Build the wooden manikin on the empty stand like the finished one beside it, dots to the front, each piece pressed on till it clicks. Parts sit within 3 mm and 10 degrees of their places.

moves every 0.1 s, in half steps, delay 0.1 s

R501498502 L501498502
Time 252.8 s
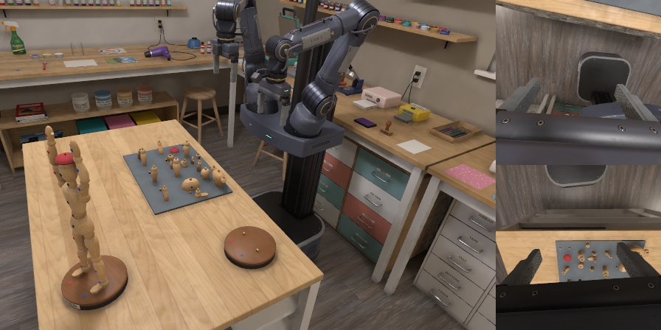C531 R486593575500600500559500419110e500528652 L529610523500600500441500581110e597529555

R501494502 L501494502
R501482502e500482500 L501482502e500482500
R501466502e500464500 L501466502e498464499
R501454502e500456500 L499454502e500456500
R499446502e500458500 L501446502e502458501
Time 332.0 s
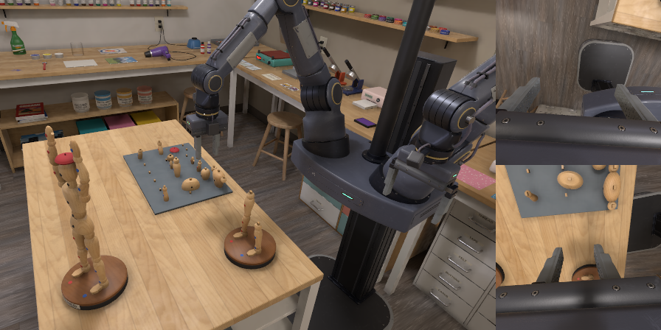C531 R477625479500600500586500552045e526515515 L601609407500600500440500580110e662510434

R441518579
R441522579
R438526580e465526513
R439530578500498500500
R444538574
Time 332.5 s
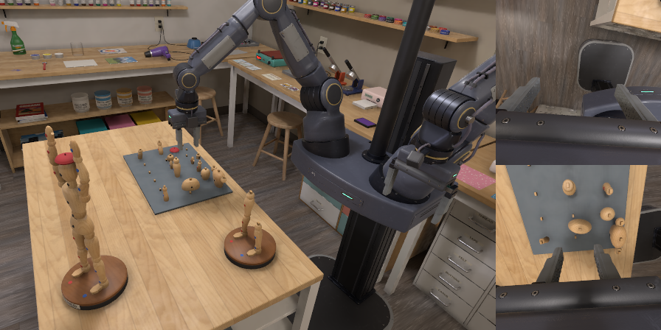C531 R460631501501600500586500552045e517520521 L601609407500600500440500580110e662510434

R450544569
R460550555
R473550538
R486542521
R495532509
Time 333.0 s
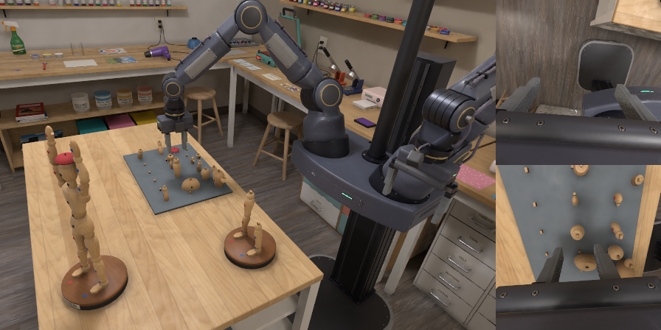C531 R449644516501600500585499552045e506531525 L601609407500600500440500580110e663510434

R499514502
hold
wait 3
R502498499
hold
R502498499
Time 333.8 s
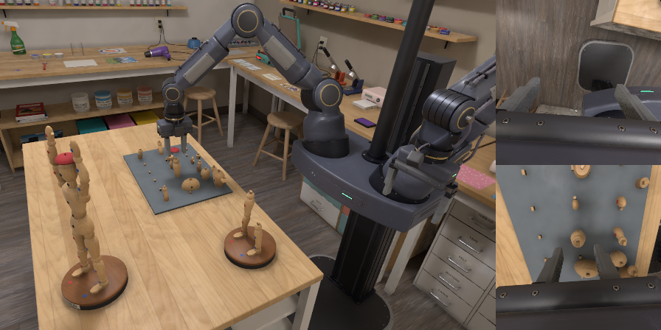C531 R448647516501600500585500552045e503534525 L601609407500600500440500580110e663510434

hold
hold
hold
R501506502499500502500
R501518504499502502500
R501534502
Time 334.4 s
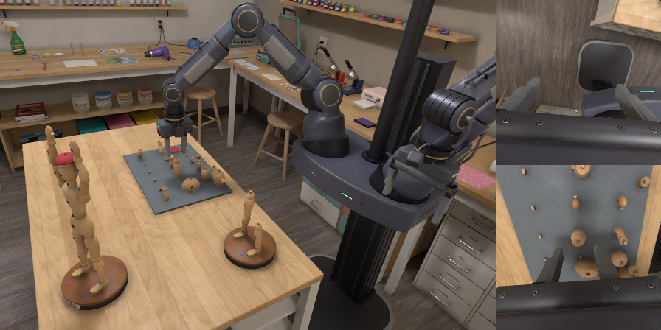C531 R448648516500600500585500552045e503534525 L601609407500600500440500580110e663510434

R502548501
R502554501
R502554501
R502542501
R502526501
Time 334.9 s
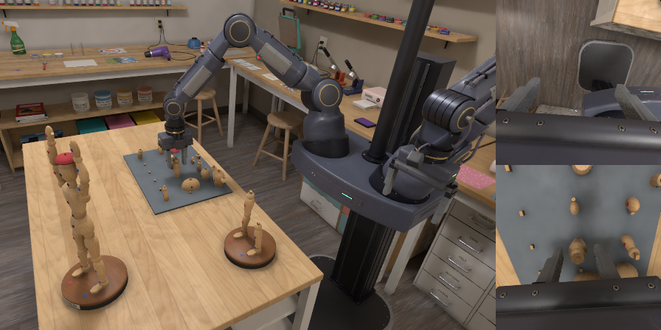C531 R448661516500600500586500551045e498542524 L601609407500600500440500580110e663510434

R502512501
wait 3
R502498501500500500460
R502498501500500500460
R502498501500500500460
hold
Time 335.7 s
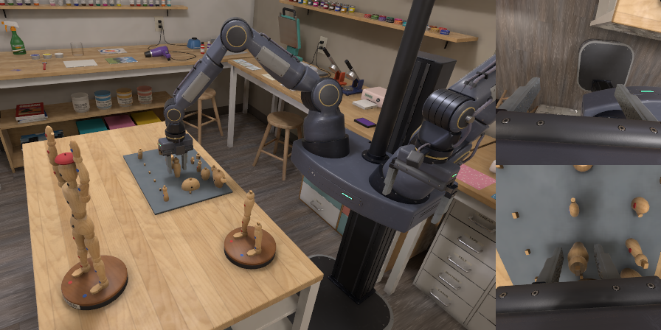C531 R448665516500600500586500551045e496544524 L601609407500600500440500580110e663510434

hold
R502498501500500500471
hold
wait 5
R502488501
R502474501
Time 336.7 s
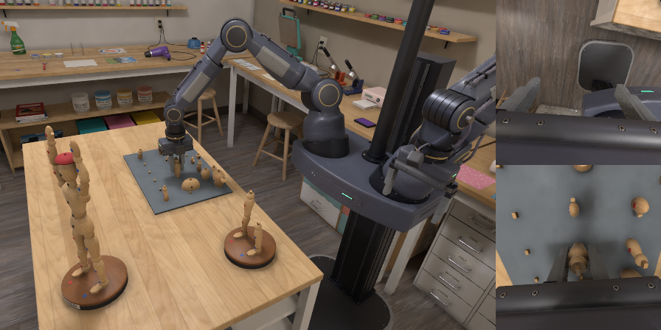C531 R448665516500600500586500551026e496544524 L601609407500600500440500580110e663510434

R502454499
R502436492e527460493
R505422474
R509416455
R513422437
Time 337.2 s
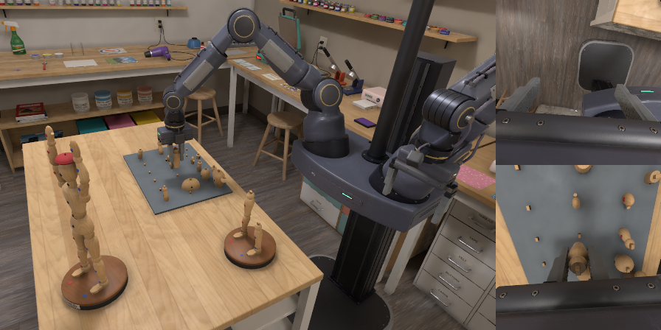C531 R449651514500600500586500552026e502535523 L601609407500600500440500580110e663510434

R517430424
R524440415
R529446411500498500500
R534456414
R537460413
